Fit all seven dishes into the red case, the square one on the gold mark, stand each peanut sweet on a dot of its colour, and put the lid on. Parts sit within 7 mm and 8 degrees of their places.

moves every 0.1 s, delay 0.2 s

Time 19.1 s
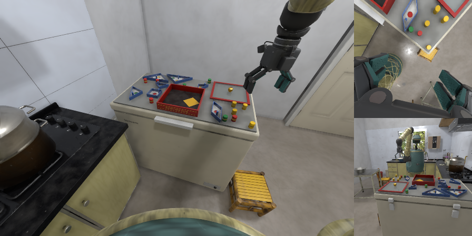C543 R582568360500600500600500506112e531456264 E497542

hold
B504500505
B513500518
R499501502 B525501534
R497502504 B535502548
B543502558
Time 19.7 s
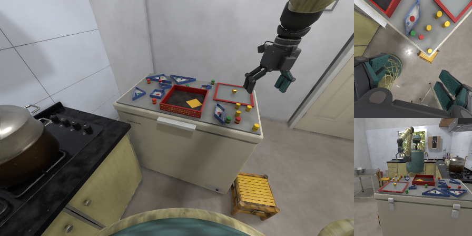C543 R582567360500600501600500506112e531456265 E497542

R498500501 B547503563
R499499500 B548503565
B545502559
B538502550
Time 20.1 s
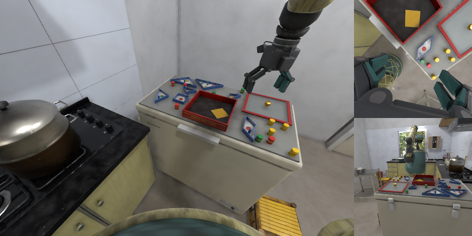C543 R582568360500600500600500506112e532456261 E497542

B528501539
B516501521
R502499497
R503499496
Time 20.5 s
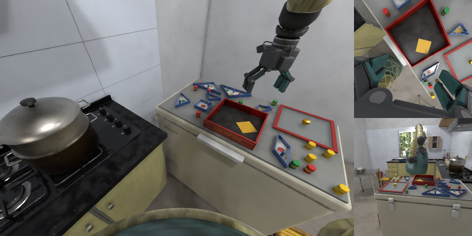C543 R582568360500600500600500506112e531456263 E497542

hold
hold
hold
hold
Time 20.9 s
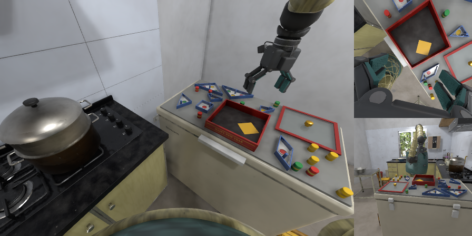C543 R582568360500600500600500506112e531456264 E497542

hold
hold
hold
E493500
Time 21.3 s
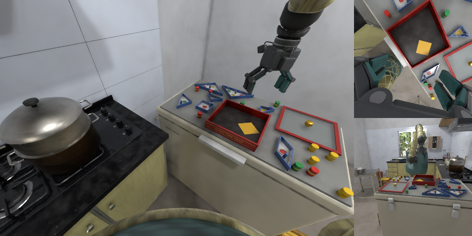C543 R582568360500600500600500506112e531456264 E497542

E471499
E439497
E408495
E388495
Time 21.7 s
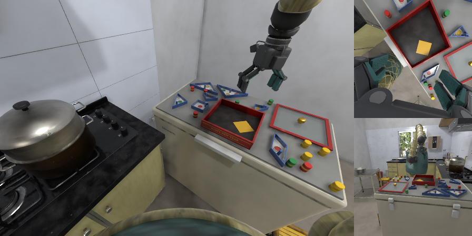C542 R568568367500600500599500517112e527456267 E491541

E387495
E404496
E437497
hold
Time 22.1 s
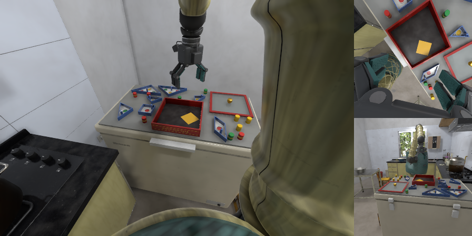C541 R497568382500600500580500559112e506457274 E464540

hold
hold
hold
hold
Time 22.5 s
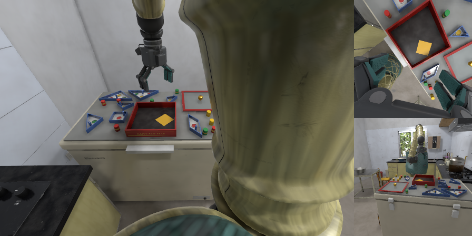C541 R479569380500600500573500568112e500457274 E458540

hold
R495504510500496500460
R489509521500492500460
R482516534500489500460
R478520543500485500460
R476521547500483500460e494513556
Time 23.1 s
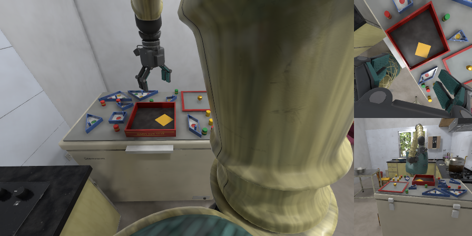C541 R477570385500600500569500572102e500457280 E457540

R475521549501483500460e492517555
R474521549501483501472e494520554
R475521548501483501500
R475521548501483501500
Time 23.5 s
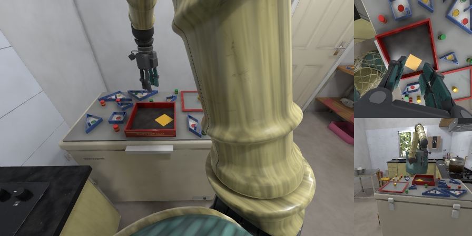C541 R466580405501600500550500587031e497463304 E457540

R475521548501483500500
R475521548501483500500
R475522549501483501500
R475522549501483501500e491537546
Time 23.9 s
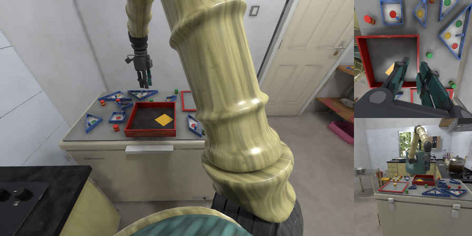C541 R455589426501600499526500597028e495474327 E457540

R475521549501482501500e489540543
R473521548501482501500
R474521548501483501500
R477523545501485501500
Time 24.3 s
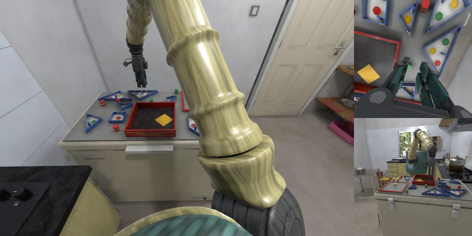C541 R443600450500600499496501600028e490496353 E457540

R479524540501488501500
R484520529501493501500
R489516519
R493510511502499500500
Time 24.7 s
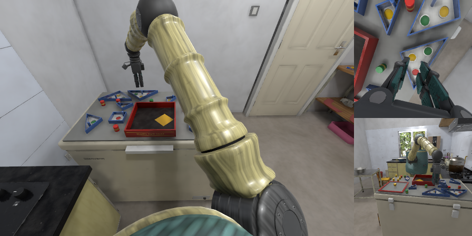C541 R434609467500600499478501597028e487513365 E457540

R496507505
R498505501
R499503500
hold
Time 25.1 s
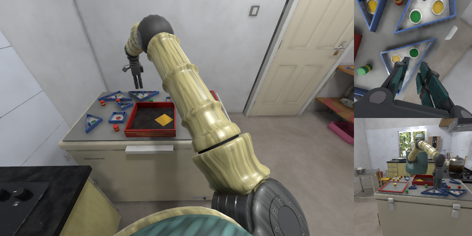C541 R431615473500600500475500597028e484523370 E457540

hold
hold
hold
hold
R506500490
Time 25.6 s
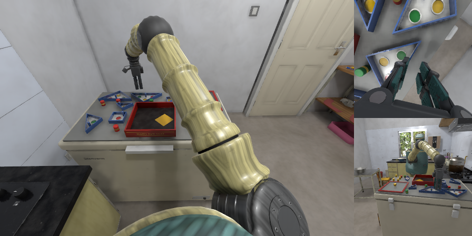C541 R431616473500600501475499597028e484523370 E457540

R513500482499500500500
R515497479
R513498480
R510500485
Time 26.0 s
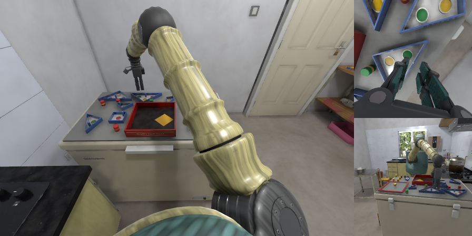C541 R435616469500600500475500597028e486518368 E457540

R507500491
R504499495
R502500496
R501500498500500500500
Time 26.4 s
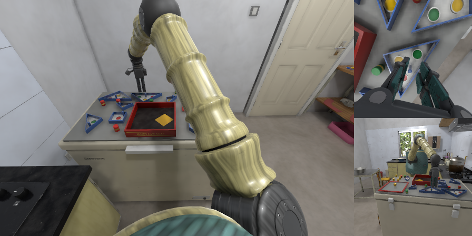C541 R439616463500600500475500597028e489510364 E457540

hold
hold
hold
R500510499
R500519499
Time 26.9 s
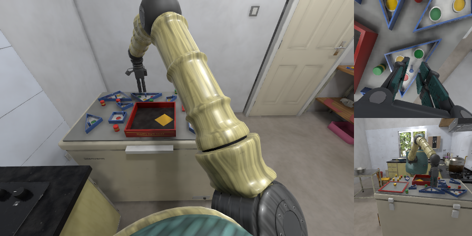C541 R439616463500600500475500597028e490509364 E457540

R500520500e493508503
R500514500e494506501
R499506499e498503501
R500501499
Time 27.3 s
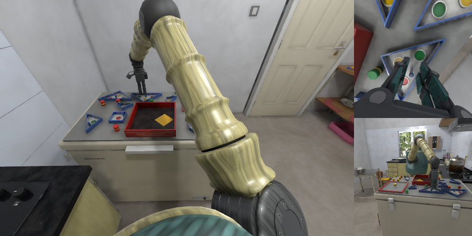C541 R439622462500600500475500597028e488512365 E457540

hold
R500500500500500500472
hold
hold
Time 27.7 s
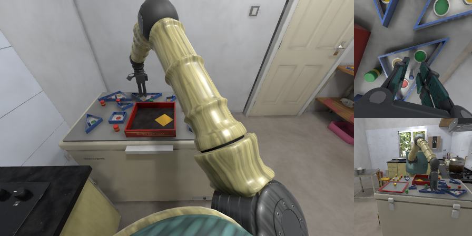C541 R439624462500600500475500597028e488513366 E457540

hold
hold
hold
R500488499
R500475499
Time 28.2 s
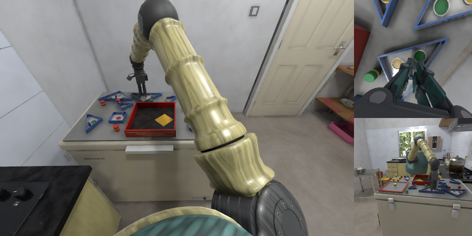C541 R439624463500600500475500597011e488513366 E457540

R501462497
R503457493
R511462479
R520472463
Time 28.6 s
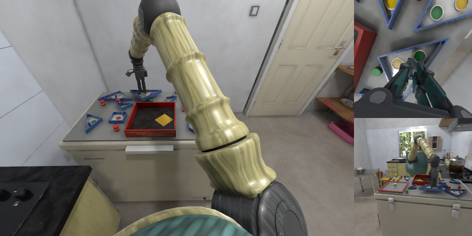C541 R440615462500600500475500597011e489508363 E457540

R525484452
R527494449e516461466
R527500449
R527502450
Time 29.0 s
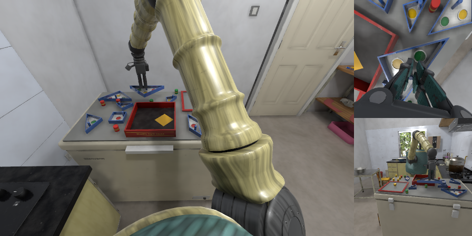C541 R447603448499600501475499597011e497491352 E457540

R524505456
R520509464
R513511475
R508509485
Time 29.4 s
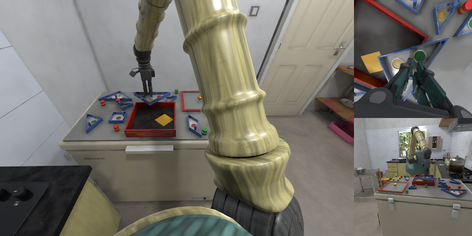C541 R458604427499600501475499597011e504478339 E457540

R504507492
R502505497
R500503499
R500502500
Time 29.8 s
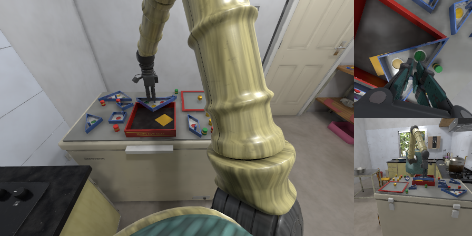C541 R463608420499600500475500597011e507475336 E457540

hold
hold
hold
hold
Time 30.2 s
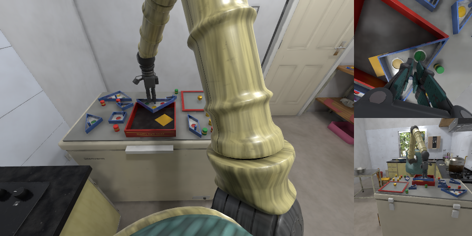C541 R463610420500600500475500597011e506476337 E457540

hold
R499498499
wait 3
R499504499
R499509499501500499500
R499511501
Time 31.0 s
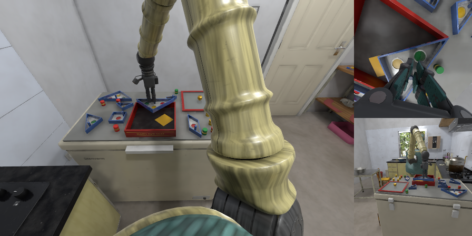C541 R463610419499600500475500597011e506476337 E457540

R498510502
R499510501
R500511500
R500512499e494506505
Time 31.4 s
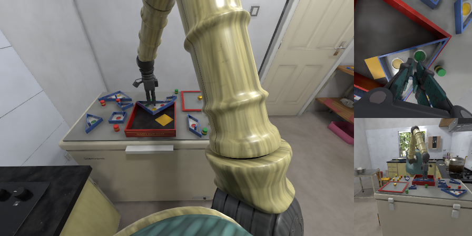C541 R462614420500600501475500597011e504478338 E457540

R500512500e494506505
R500509500e496505505
R500505500e498503503
R500501499e499501501
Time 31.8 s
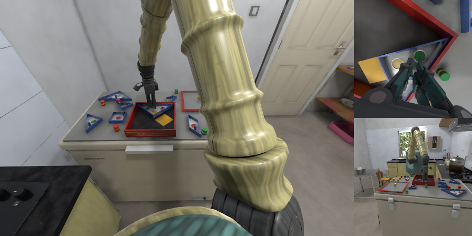C541 R462620420500600501475500597011e502480341 E457540

R500499499
hold
hold
R500500500500500500510
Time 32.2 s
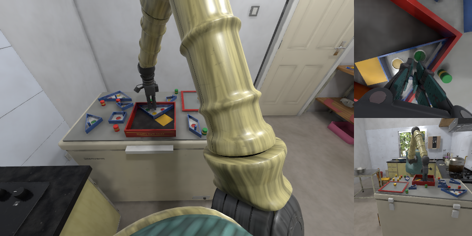C541 R462622420500600501475499597011e502481342 E457540

R500499500500500500507
R500499499
hold
hold
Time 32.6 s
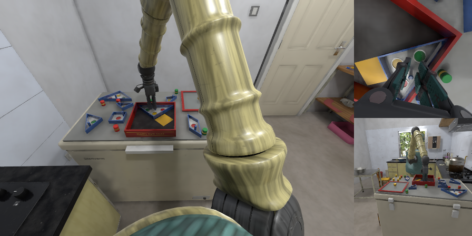C541 R462622420500600501475499597018e502481342 E457540

hold
R499486500
R496473502500501500510
R483467509500509500500
R467470518500517500500
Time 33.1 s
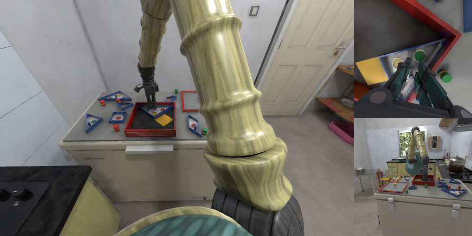C541 R462618420500600501475500597018e503479339 E457540

R453483525499522500500e458517498
R447495528500525500500e450528505
R445501530500527500500e451533509
R446501530500527500500e454537511
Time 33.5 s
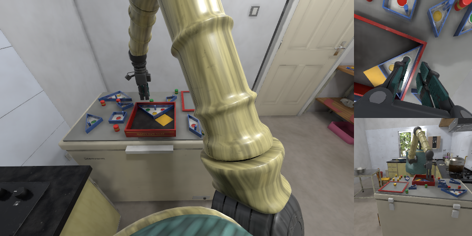C541 R446607429500600500502500600028e487485338 E457540

R447501530501527500500e458540512
R446502529501527501500e461544513
R445502529501527501500
R447502530501526501500
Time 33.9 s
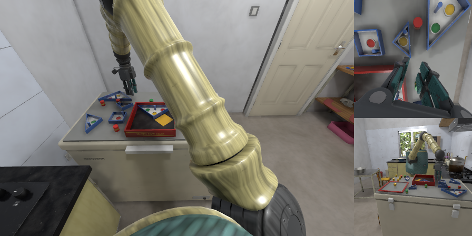C541 R426608440501600500537500593028e472498342 E457540

R451504528500525501500
R456506525500523501500
R464509521501516501500
R472513516501507501500
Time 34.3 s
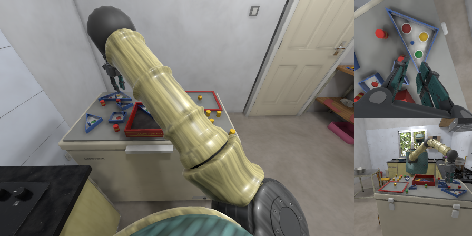C541 R400608454500600499573500568028e457528353 E457540

R481513511
R490511507
R496508503
R499505501
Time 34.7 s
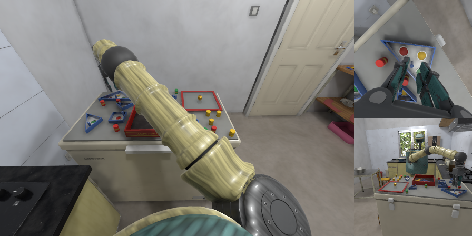C541 R389613460500600500580500560028e455543359 E457540

R500502500
hold
hold
hold
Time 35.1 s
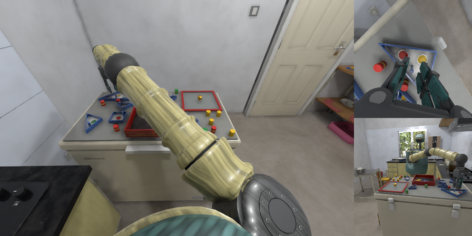C541 R388616461500600500580500560028e455546361 E457540

R500501500
R501510500
R502519500
R501520500
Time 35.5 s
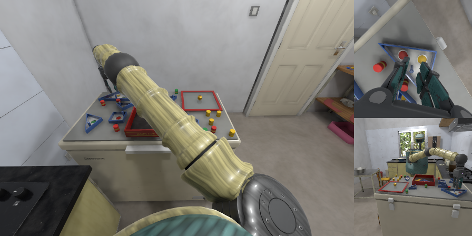C541 R388617461500600500580500560028e455547361 E457540

R500515500
R500507499
R500502499
hold
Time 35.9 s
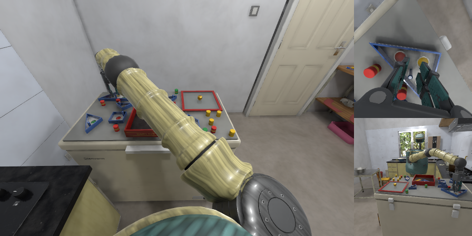C541 R389624461500600500580500560028e454548361 E457540

R500500500500501500472
hold
hold
hold
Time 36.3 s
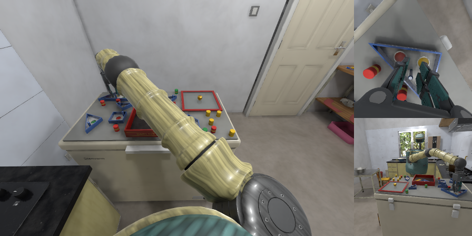C541 R389624461500600500580500560022e454548361 E457540

R500499499
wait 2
R500487499
R500474499
R501461498
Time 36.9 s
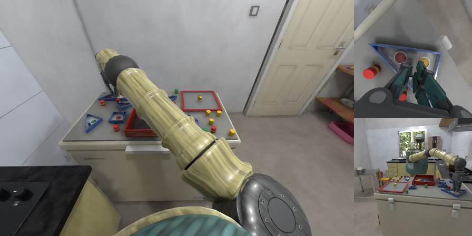C541 R389624461500600500580500560011e454548361 E457540

R504457495500501500500
R513461486500510500500e499456479
R523470476500521500500
R531479467500527499500
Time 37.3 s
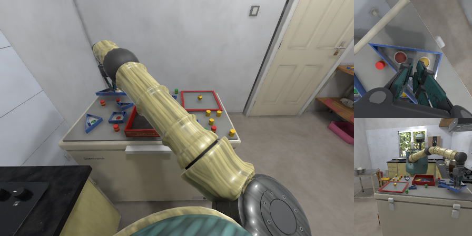C541 R390610460499600500581500559011e456541359 E457540

R535489463500528499500
R537497461499530499500
R539499459499533499500
R540499457499534499500e493467453
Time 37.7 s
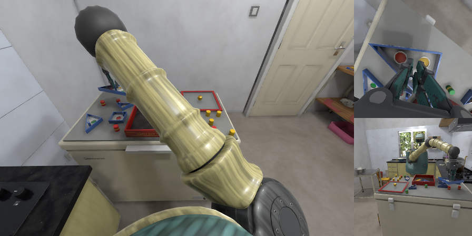C541 R402601447499600501597501526011e455515342 E457540

R540498457499533499500e503467460
R540499458499533499500e518463470
R541500459499534499500e525462475
R540500458499534500500e526465476
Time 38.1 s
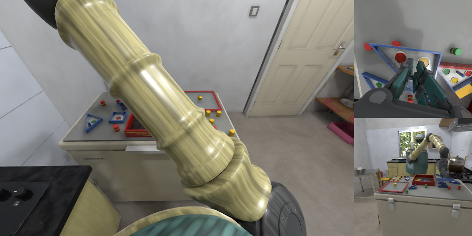C541 R422601427499600501595501469011e458493319 E457540

R538501457499533500500e520471473
R534505463499526499500e518478479
R528511470499517499500e516485488
R520514479498509500500e509492494
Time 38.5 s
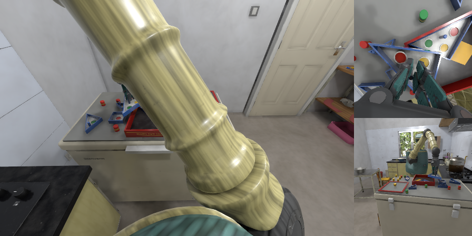C541 R437602410499600501572502431011e466482310 E457540

R512511487499503500500e503497499
R505508493e501500501
R501506497e499501502
R500504500e499502503
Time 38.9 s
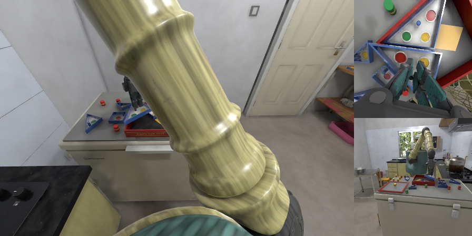C541 R447607401499600500560501420011e470477306 E457540

R500502500e500501502
hold
hold
R500502500
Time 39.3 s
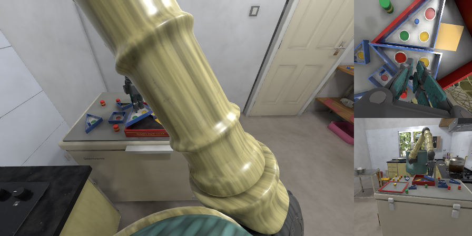C541 R447610400499600500560501420011e470478307 E457540

R501506500
R501508499
R500508499
R499508499
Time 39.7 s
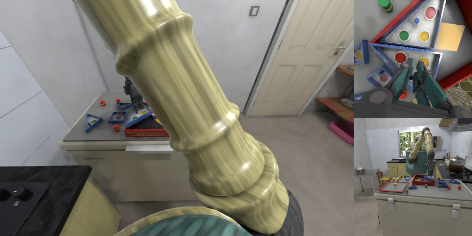C541 R448612400499600500560501420011e470478308 E457540

R499509498
R499510498
R500511499
R500512501
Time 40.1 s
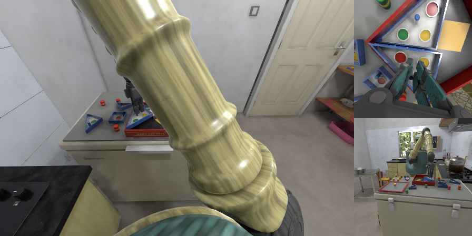C541 R447615399499600500560501420011e469480309 E457540

R499512502
R499509501
R500505500
hold
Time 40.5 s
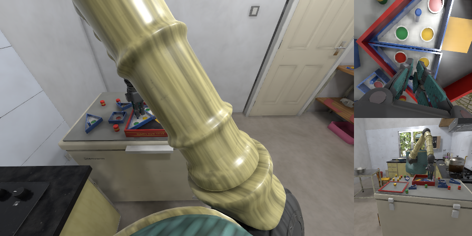C541 R447621400499600500560501420011e468482313 E457540

hold
R500502500500500499510
R500502500500500499507
hold
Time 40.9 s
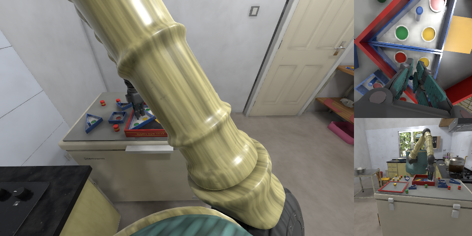C541 R447622400499600500560501420011e467483314 E457540

hold
hold
hold
hold
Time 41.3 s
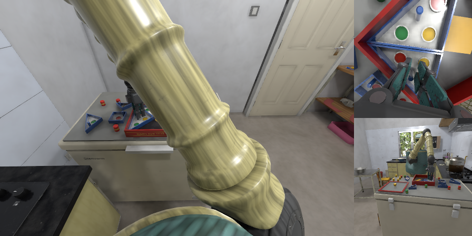C541 R447623400500600500560500420018e467483314 E457540

R500486499
R497473499500498500510
R488470497500490500500
R478475495500480500500
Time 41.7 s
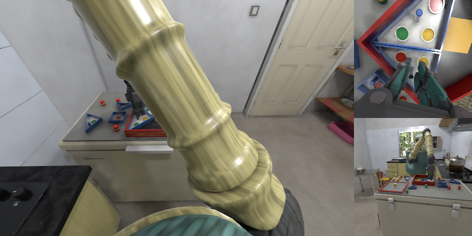C541 R447619400500600500560500420018e467482312 E457540

R468484494500471500500
R461492492500465500500
R457497491500463500500
R457500491500462500500
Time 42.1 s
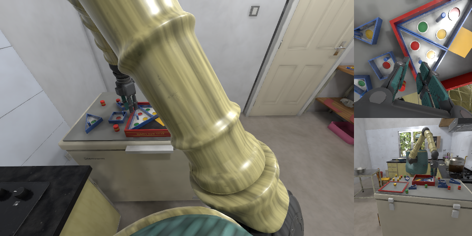C541 R436609398500600501584500445028e471478308 E457540

R457501492499462500500
R457500492499462501500
R457500491500462501500
R458501491500462501500
